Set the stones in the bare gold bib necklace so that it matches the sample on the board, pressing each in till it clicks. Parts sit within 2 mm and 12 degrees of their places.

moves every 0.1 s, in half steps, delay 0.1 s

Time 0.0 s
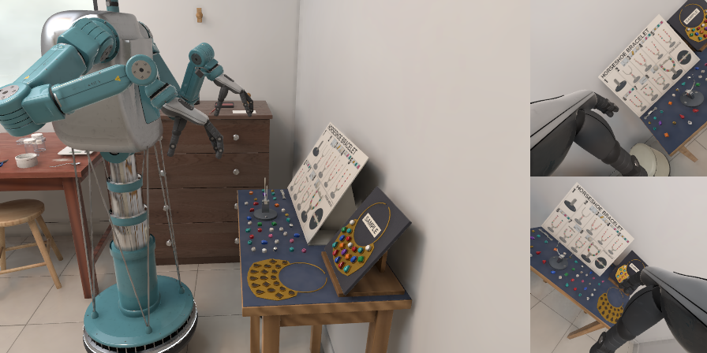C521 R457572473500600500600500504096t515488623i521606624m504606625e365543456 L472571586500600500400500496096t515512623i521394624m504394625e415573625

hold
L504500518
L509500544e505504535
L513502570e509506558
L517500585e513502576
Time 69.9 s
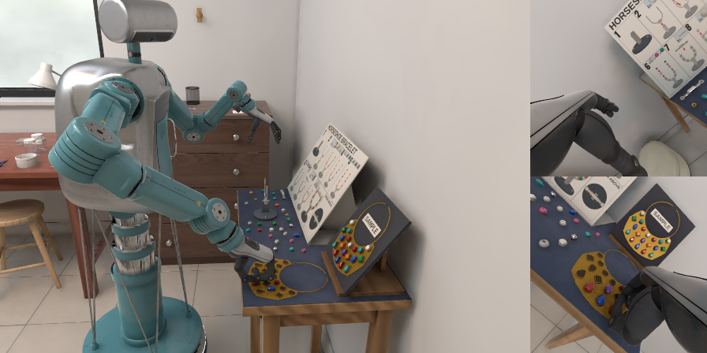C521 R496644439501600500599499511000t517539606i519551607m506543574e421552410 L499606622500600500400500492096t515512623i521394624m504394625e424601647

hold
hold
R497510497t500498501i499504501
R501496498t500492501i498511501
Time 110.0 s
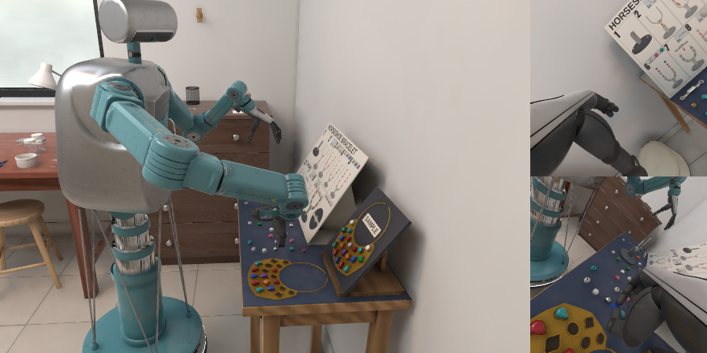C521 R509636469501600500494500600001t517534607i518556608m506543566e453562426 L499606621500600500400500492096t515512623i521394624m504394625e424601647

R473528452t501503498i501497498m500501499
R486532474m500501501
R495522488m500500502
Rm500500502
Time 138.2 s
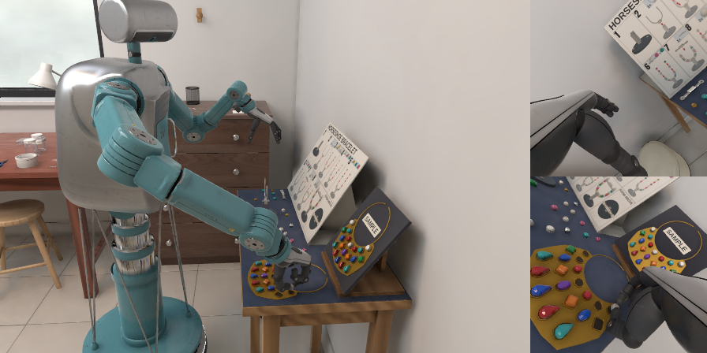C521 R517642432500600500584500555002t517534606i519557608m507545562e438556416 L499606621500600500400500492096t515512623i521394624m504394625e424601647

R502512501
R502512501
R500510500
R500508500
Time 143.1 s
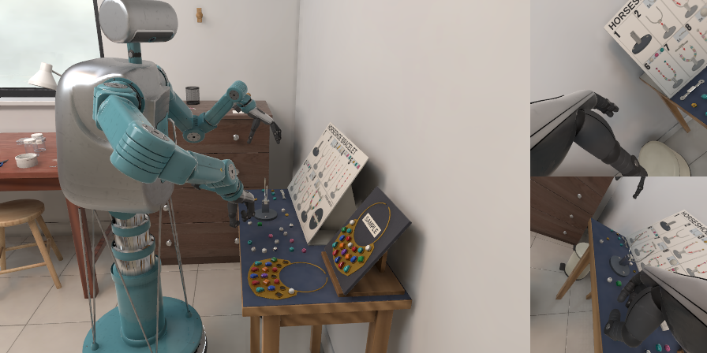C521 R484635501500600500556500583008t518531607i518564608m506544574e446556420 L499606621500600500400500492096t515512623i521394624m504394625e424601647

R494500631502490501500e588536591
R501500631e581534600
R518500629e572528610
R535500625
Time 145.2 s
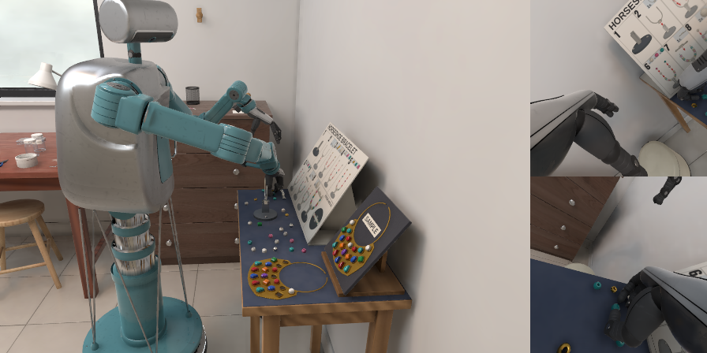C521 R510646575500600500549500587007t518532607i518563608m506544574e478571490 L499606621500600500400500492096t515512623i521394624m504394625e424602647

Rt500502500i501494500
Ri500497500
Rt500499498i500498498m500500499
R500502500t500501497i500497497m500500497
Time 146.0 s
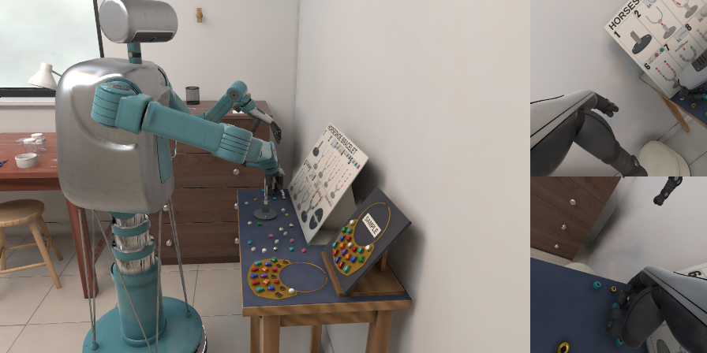C521 R510644575500600500549500587002t518534606i518557608m506544572e478570489 L499606621500600500400500492096t515512623i521394624m504394625e424602647

R450456445500504500500t501506497i501494497m500500497
R432470422500508500500m500500497e498486406
R419484406499510502500m500500497
R418496396499512502500m500500497
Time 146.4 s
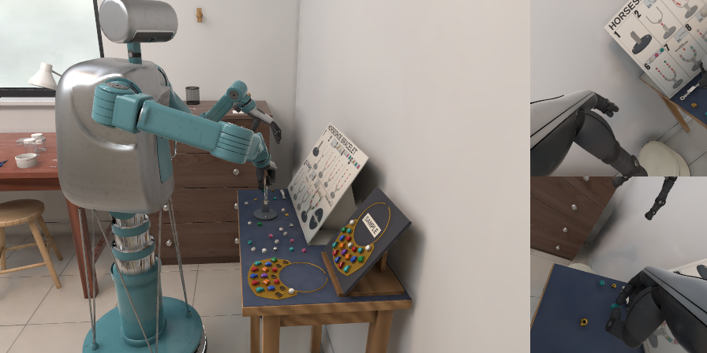C521 R500635565501600500551499586002t518534606i518557608m506544568e479566474 L499606621500600500400500492096t515512623i521394624m504394625e424602647

R428500390499514502500
R443502379499516502500m500500497
R457502373499516502500e441492385
R471502368498516501500e431480387
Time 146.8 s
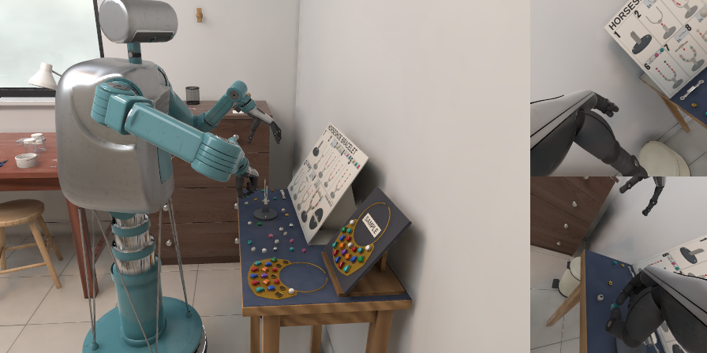C521 R485635542501600501560499580002t518534606i518557608m506544565e471569451 L499606621500600500400500492096t515512623i521394624m504394625e424602647

R483500367498516501500e419472392
R494502366498518501500e409466397
R504502369500518500500e406460411
R516502370500516500500
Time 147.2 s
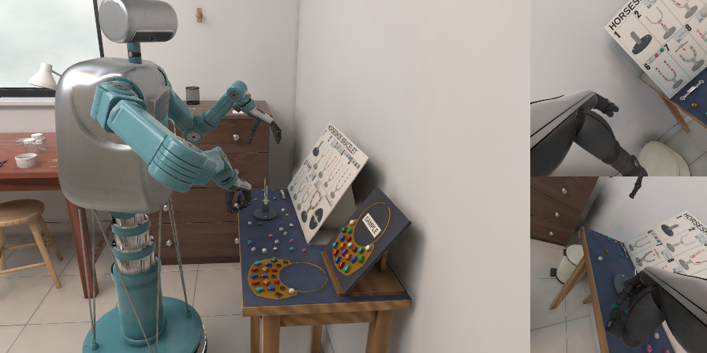C521 R481635514501600500569500572002t518534606i518557608m506544563e454563427 L499606621500600500400500492096t515512623i521394624m504394625e424601647

R530502371499516502500
R545502375499516502500
R560500383498514499500
R575500396498512499500
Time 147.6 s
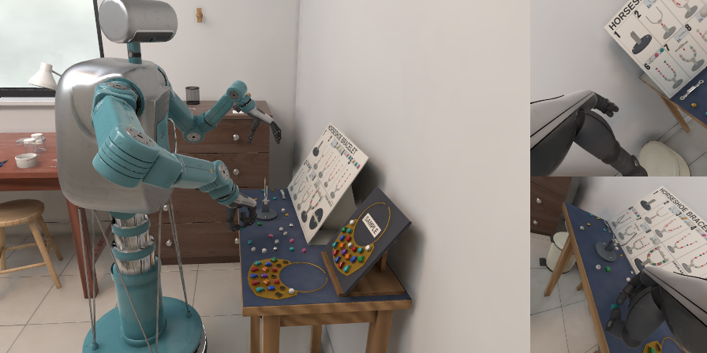C521 R486635486500600500577500563002t518534606i518557608m506544563e435555414 L499606621500600500400500492096t515512623i521394624m504394625e424602647

R587504405498512499500
R587510420500510500500
R576518433500506500500
R551528456
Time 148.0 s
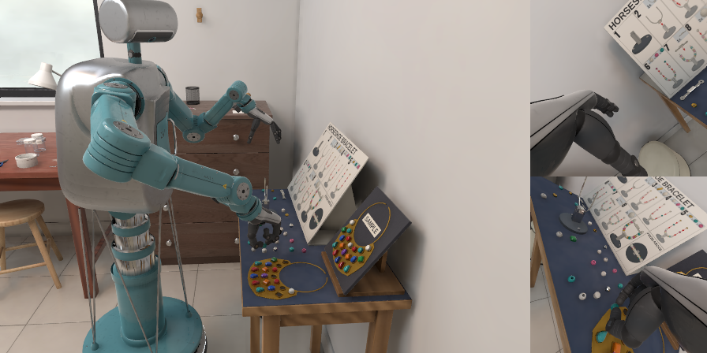C521 R505636464500600500583500556002t518534606i518557608m506544563e436553414 L499606621500600500400500492096t515512623i521394624m504394625e424602647

R527534476e529506514
R511524490
hold
hold
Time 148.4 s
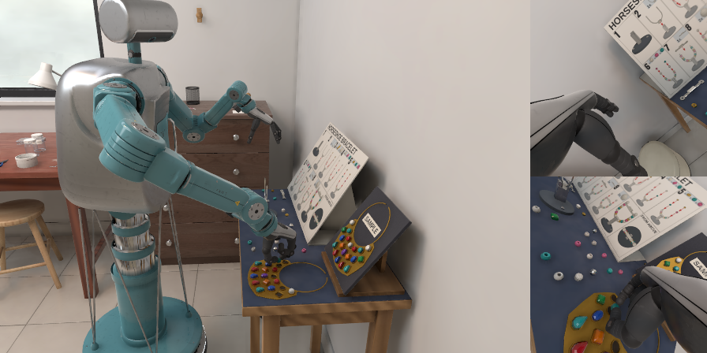C521 R511642459500600500583500556002t518534606i518557608m506544563e439553416 L499606621500600500400500492096t515512623i521394624m504394625e424601647

hold
R500506500500502500500
R500512500500504500500
R500512500500504500500
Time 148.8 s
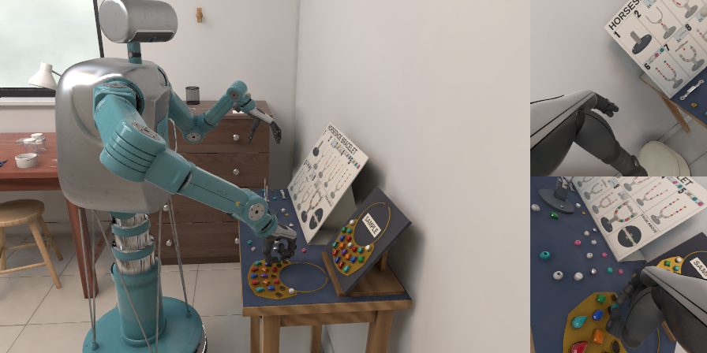C521 R511642459500600500583500555002t518534606i518557608m506544563e440554416 L499606621500600500400500492096t515512623i521394624m504394625e424601647

R500508500
R500508500
R500508500
hold
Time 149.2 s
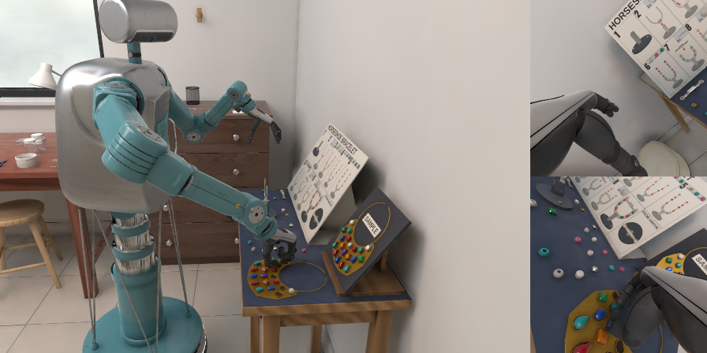C521 R511645459501600500584500554002t518534606i518557608m506544563e440555417 L499606621500600500400500492096t515512623i521394624m504394625e424601647

hold
R500502500t500503499i501497499
R500500500t499500500i500499500
R500492500t500499500i500501500
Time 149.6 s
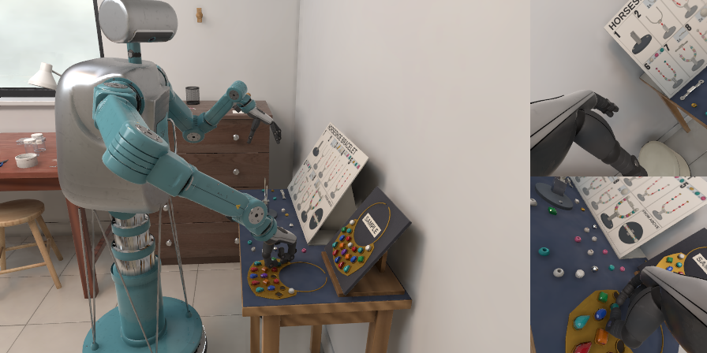C521 R511644459501600500584500554002t518534606i519557608m506544563e440555417 L499606621500600500400500492096t515512623i521394624m504394625e424601647

R498486499t500498500i499502500
R500488500
Rt500499500i499503500m500499505
Rt500501500m500499507
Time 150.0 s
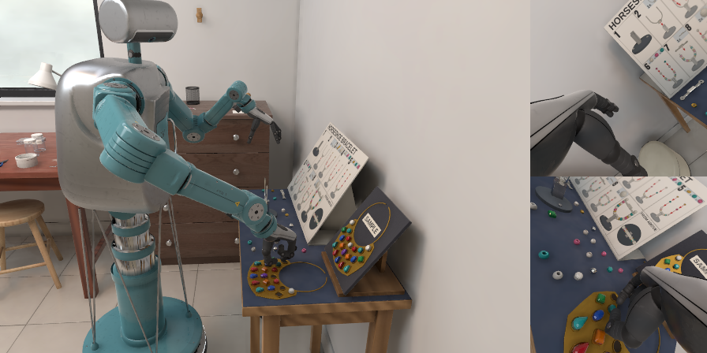C521 R511642459501600500584500554004t518532606i518558608m506544563e439554416 L499606621500600500400500492096t515512623i521394624m504394625e424601647

R500500500i500502500m500500508
Rt500503500i501496500m500501507
R498500499t500505500i501495500
R496500499i501494500m500500503
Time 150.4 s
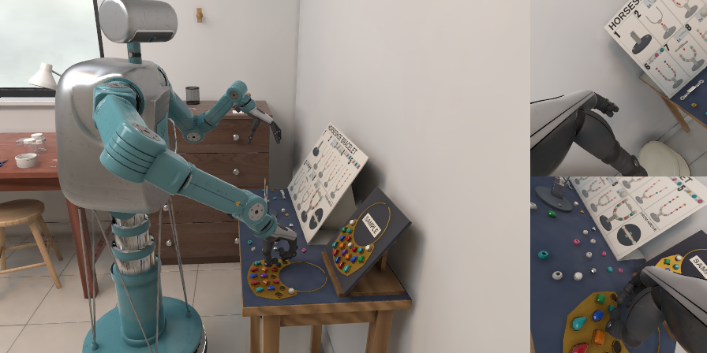C521 R511642459501600500584500554002t518534606i519559608m506544572e439554416 L499606621500600500400500492096t515512623i521394624m504394625e424601647

R496502499i500494499
R498504499i500495499
R500508500t500501500
R500512500t500502500
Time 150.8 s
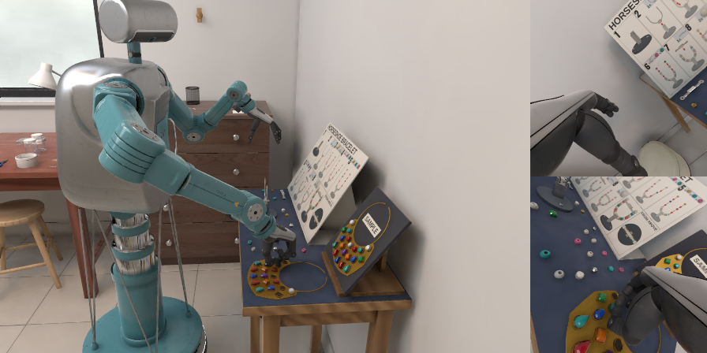C521 R510643459501600500584500554000t518538606i519552608m506543574e439554416 L499606621500600500400500492096t515512623i521394624m504394625e424601647

R498514499t500504500i500499500
R496518499499500502500
R495524497
R495526497t500504500
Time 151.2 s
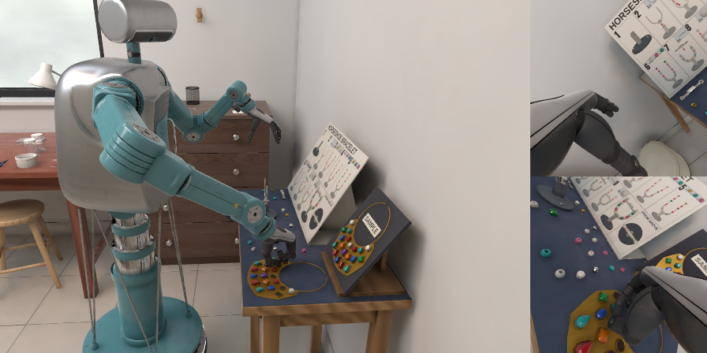C521 R510644459501600500584499554000t517539606i519552607m506543574e440554416 L499606621500600500400500492096t515512623i521394624m504394625e424601647

R495528497
hold
hold
R498512499t500494501i498510501
R500498500t500490501i498513501
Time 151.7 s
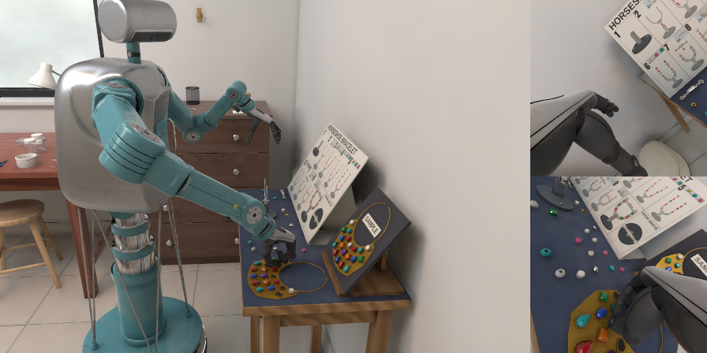C521 R510644459501600500584499554000t517539606i519553607m506543574e440555416 L499606622500600500400500492096t515512623i521394624m504394625e424601647

R502490501t501488501i498515501
R501484502500498500500t501493500i499509501
R493480513500488500500t500499500i500500501
R487480526500474500500t500502500
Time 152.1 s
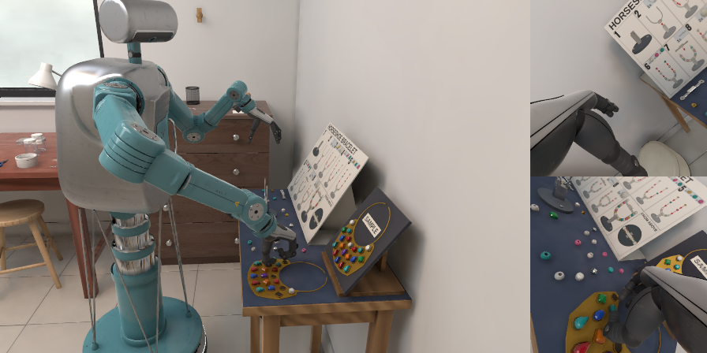C521 R510642460500600500583500555012t518528606i517567608m506543574e439554416 L499606621500600500400500492096t515512623i521394624m504394625e424602647

R485486533500458500500i500496500
R482494537500444500500t500502500
R481498540500434500500
R481500542500430500500
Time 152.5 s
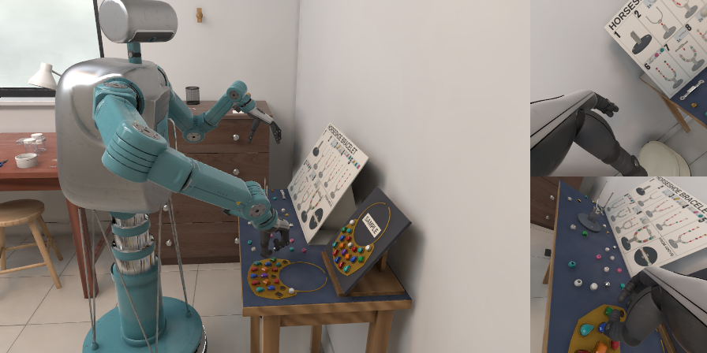C521 R507639467500600499561500580008t518531607i518563608m506543574e440554416 L499606621500600500400500492096t515512623i521394624m504394625e424601647

R481506542500428500500
R481512542500428500500
R483522535502440501500
R488532524502456501500
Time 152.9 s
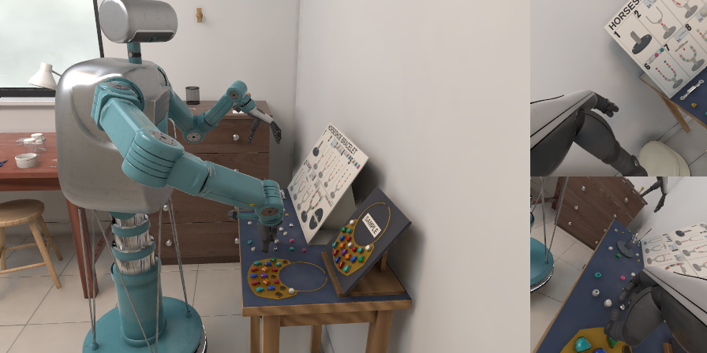C521 R502641476500600500513500599007t518531607i518563608m506543574e447558421 L499606621500600500400500492096t515512623i521394624m504394625e424601647

R493528511500474500500
R499514504
hold
hold
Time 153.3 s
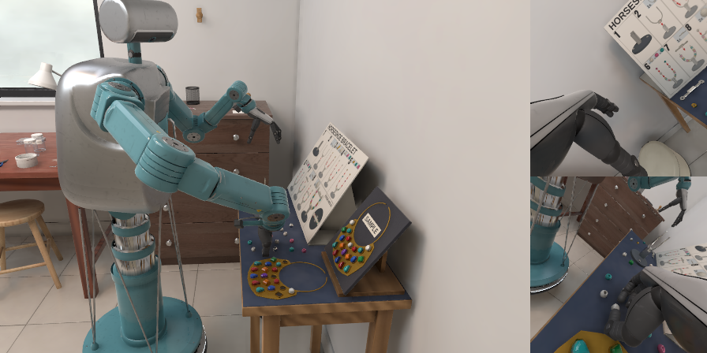C521 R501645478500600500497500600007t518531607i518563608m506543574e451562425 L499606621500600500400500492096t515512623i521394624m504394625e424601647

Rt500499500i500499500
R502502499t500503500i501495500
hold
Rt500504500i501495500
Rt500503500i501495500
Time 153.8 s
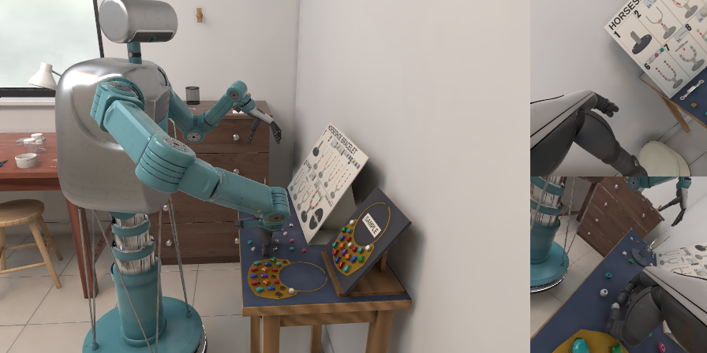C521 R502646478500600500498500600003t518533607i519559608m506543574e451563425 L499606621500600500400500492096t515512623i521394624m504394625e424601647

Ri500495500
Rt500499499i500498499
R501498498t500501497i500497497m500500498
R501486496m500500497
R506474493t500505498i500496498m500500497
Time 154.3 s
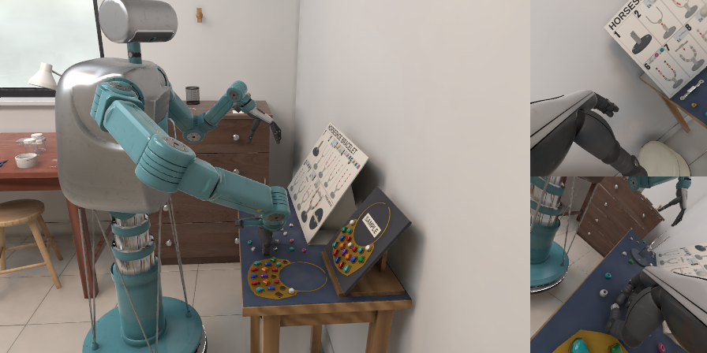C521 R502645478500600500498500600002t518533606i519556608m506543574e451562425 L499606621500600500400500492096t515512623i521394624m504394625e424601647

R525470478500498500500m500500497
R541476461500496500500i501495498m500500497
R550488453500494500500t501506497i501494497m500500497
R550500453m500500497e530504527
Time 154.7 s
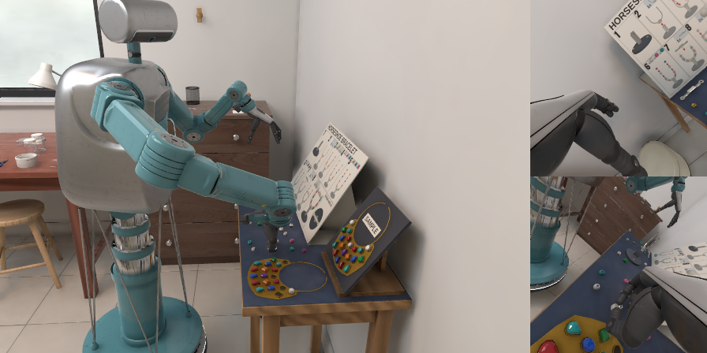C521 R506640473500600500496500600001t517534606i518557608m506543570e452561425 L499606621500600500400500492096t515512623i521394624m504394625e424601647

R539508463498498499500
R528512474498498499500m500500497
R512512487
Rm500500497
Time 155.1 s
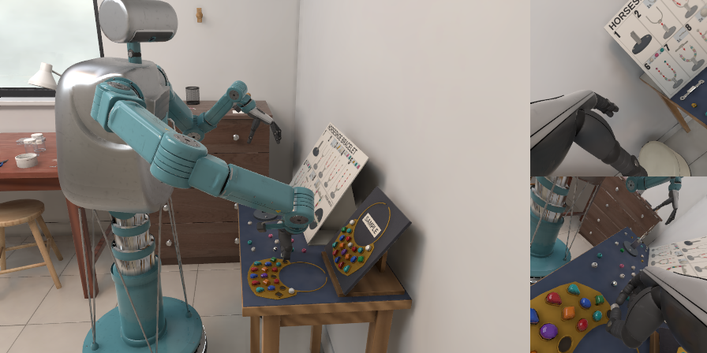C521 R515641465500600500494500600001t518534606i518557608m506543567e457563430 L499606621500600500400500492096t515512623i521394624m504394625e424601647

hold
hold
R502506501m500501499
R501512502
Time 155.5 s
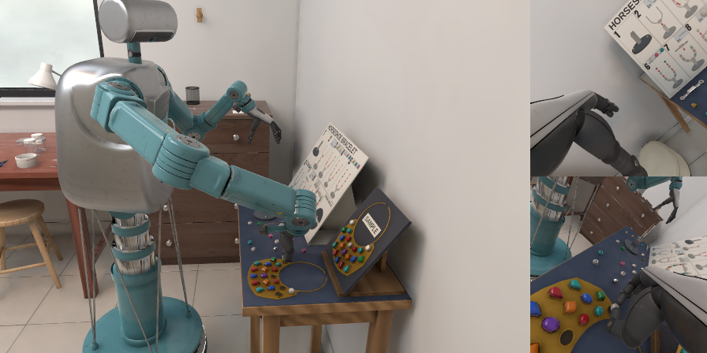C521 R515642464500600500494500600001t518534606i518557608m506544564e458563431 L499606621500600500400500492096t515512623i521394624m504394625e424601647

R501514502
R502510501
R500508500
R500506500
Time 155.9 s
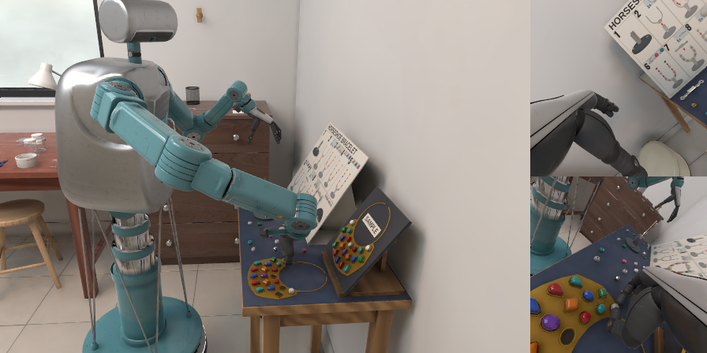C521 R515644465500600500494500600002t518534606i518557608m506544563e458565432 L499606621500600500400500492096t515512623i521394624m504394625e424601647

R500504500
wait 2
R500502500t500503499i500497499
R500500500t500500501i500499500
R500492500t500499500i500501500
R498486499t500498500i500502500
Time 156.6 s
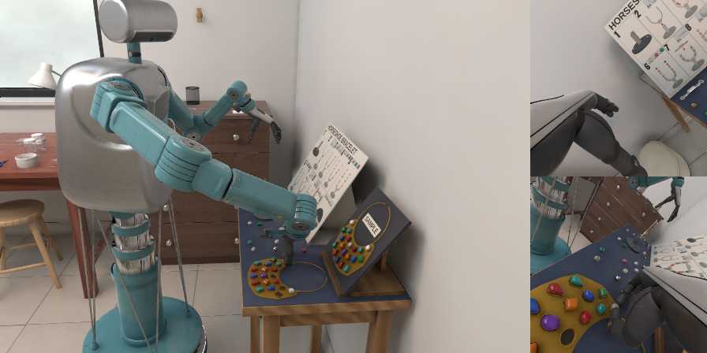C521 R515644465500600500494500600002t518534607i518557608m506544563e458565432 L499606621500600500400500492096t515512623i521394624m504394625e424601647

R500488500i500503500
Rt500499500i500503500m500499505
R500500500t500501500m500499507
Rm500499508
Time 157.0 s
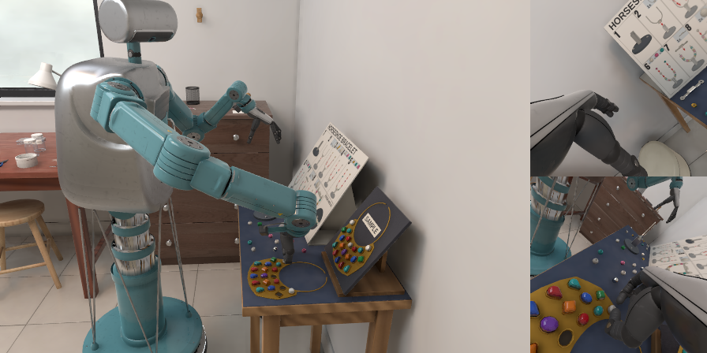C521 R515642465500600499494501600005t518532607i518560608m506544566e458564431 L499606621500600500400500492096t515512623i521394624m504394625e424601647

Rt500503500i500497500m500500507
R501502498t500505500i500495500
R499502496i500495500
R499502498502500501500i501495500
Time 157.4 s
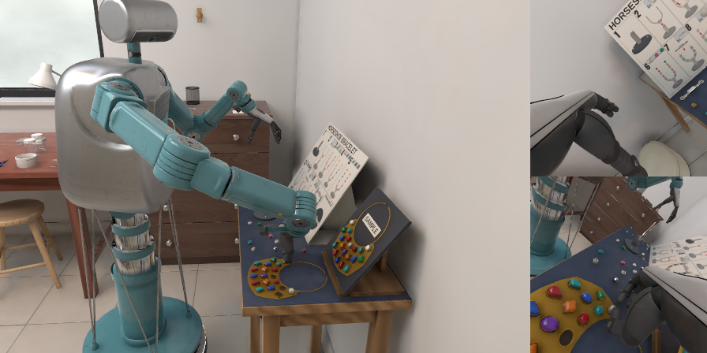C521 R515643464500600499494501600000t518536607i518557608m506543574e458564431 L499606621500600500400500492096t515512623i521394624m504394625e424601647

R500502500i501495500
R500508500t500502500
R500512500i500497499
R499514498t500504500
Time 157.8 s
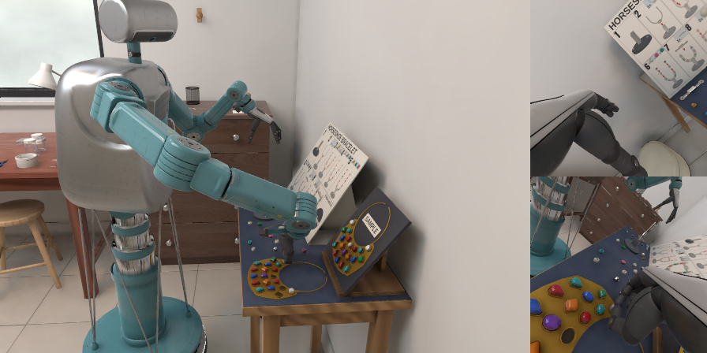C521 R515643464500600500494500600000t518538607i519552608m506543574e458565431 L499606621500600500400500492096t515512623i521394624m504394625e424601647

R497520497
R497524495t500503501
R497528495t500503501
Rt500499500
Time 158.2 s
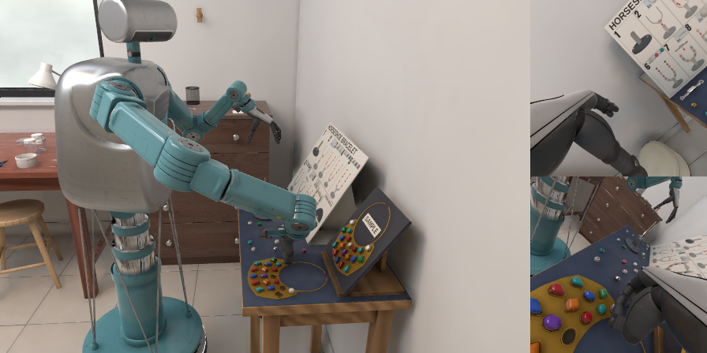C521 R515644464500600501494499600000t518541605i519552607m506543574e458565432 L499606622500600500400500492096t515512623i521394624m504394625e424601647

Rt500502499i500497499m500500497
Rt501503499i501495499
Rm500500497
R497522495m500500498
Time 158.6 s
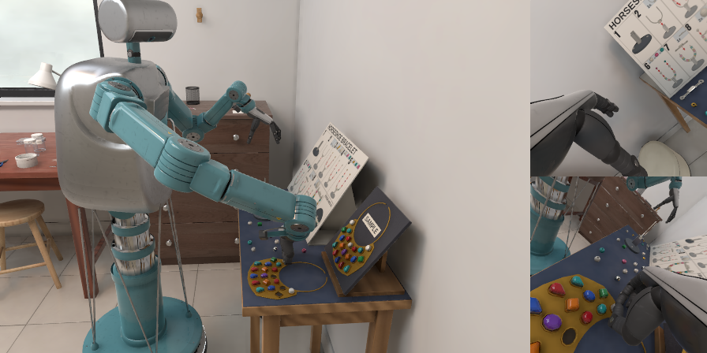C521 R515644464500600501494499600000t518540604i520552605m507544572e458566432 L499606622500600500400500492096t515512623i521394624m504394625e424601647

R497508495t500501501i500500501m500500499
R499496498t500495502i499506502m500500502
R499490498t499492502i498511502m500500504
R499484502t499491502
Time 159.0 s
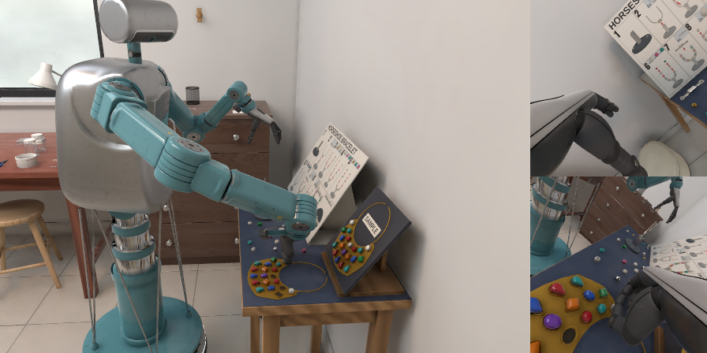C521 R515644464500600500494500600000t518538605i519554606m507543571e458565432 L499606621500600500400500492096t515512623i521394624m504394625e424601647

R499474510
R502468523t500498500e502476494
R503468550498496499500
R502474579498492499500
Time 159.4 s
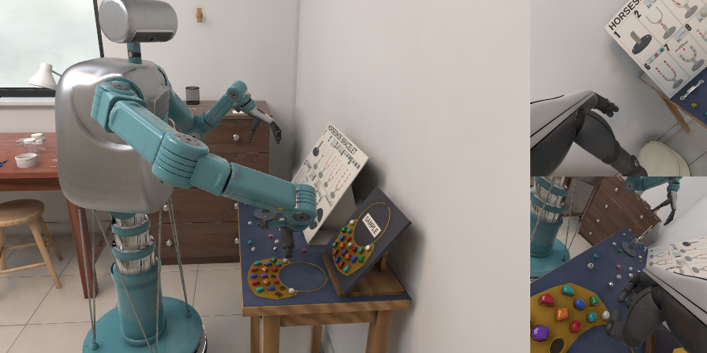C521 R515638468500600500494500600007t517531606i518562608m507544574e457562430 L499606621500600500400500492096t515512623i521394624m504394625e424601647

R500484608498486499500
R503492623498482499500e545498549
R503496629496480499500e552498563
R503498629496480499500e551502573
